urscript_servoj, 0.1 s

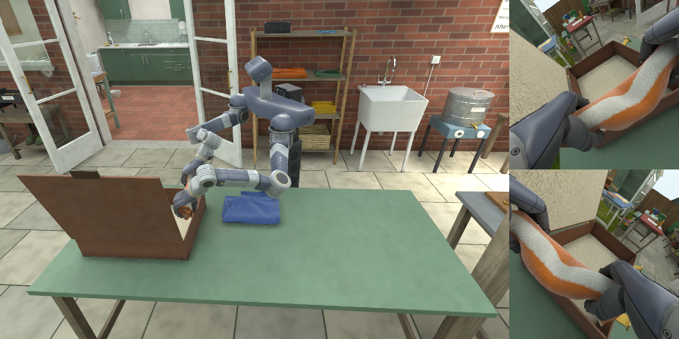R joints -11 83 -72 73 39 -101 95, 527 125 1005, 5 15 -99, 94 -33 -1, 22, tips 15 28 125, 21 66 126, 4 64 125, -13 60 122, -28 61 109. L joints 47 79 -60 61 89 -81 -25, 609 278 1006, -11 -12 -99, -80 60 1, 21, tips 16 -28 125, 21 -64 125, 4 -64 125, -13 -59 122, -28 -61 110. Torso joints 549. Base. Camera 839 1188 1744, -44 -73 -52, -85 53 -2
servoj([-0.1909, 1.4519, -1.2524, 1.2764, 0.6833, -1.7632, 1.6508]) # right
rq_move(197) # right
set_thumb([0.015, 0.028, 0.125]) # right
set_index([0.021, 0.066, 0.126]) # right
set_middle([0.004, 0.064, 0.125]) # right
set_ring([-0.013, 0.060, 0.122]) # right
set_little([-0.028, 0.061, 0.109]) # right
servoj([0.8128, 1.3807, -1.0479, 1.0668, 1.5529, -1.4125, -0.4289]) # left
rq_move(200) # left
set_thumb([0.016, -0.028, 0.125]) # left
set_index([0.021, -0.064, 0.125]) # left
set_middle([0.004, -0.064, 0.125]) # left
set_ring([-0.013, -0.059, 0.122]) # left
set_little([-0.028, -0.061, 0.110]) # left
set_torso([0.549])
set_base([0.000, 0.000, 0.0000])

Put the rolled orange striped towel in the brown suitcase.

servoj([-0.1938, 1.4530, -1.2531, 1.2763, 0.6825, -1.7660, 1.6532]) # right
rq_move(202) # right
set_thumb([0.015, 0.030, 0.125]) # right
set_index([0.021, 0.064, 0.125]) # right
set_middle([0.004, 0.064, 0.124]) # right
set_little([-0.028, 0.062, 0.109]) # right
servoj([0.8175, 1.3784, -1.0469, 1.0721, 1.5535, -1.4126, -0.4295]) # left
rq_move(205) # left
set_thumb([0.015, -0.030, 0.124]) # left
set_index([0.021, -0.063, 0.125]) # left
set_base([0.025, -0.016, -0.0409])
